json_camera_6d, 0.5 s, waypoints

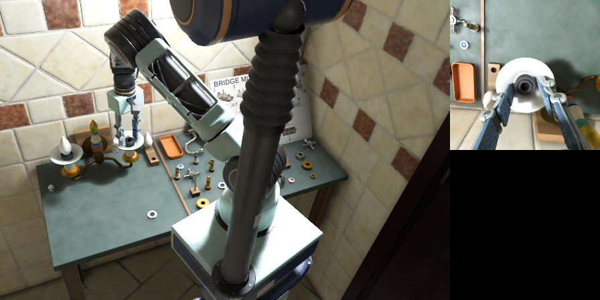R -321 -46 1337, -10 74 67, -69 43 -58, 44. Base. Camera 1049, 9 -74 -67
{"arm": {"position": [-0.321, -0.046, 1.337], "rotation": [0.716, 0.518, -0.468, -0.691, 0.433, -0.579], "gripper": 0.044}, "base": [0.000, 0.000, 0.000]}

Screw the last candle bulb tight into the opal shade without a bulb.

{"arm": {"position": [-0.315, -0.073, 1.325], "rotation": [0.985, 0.165, -0.042, -0.141, 0.655, -0.743], "gripper": 0.044}, "base": [0.000, 0.000, 0.000]}
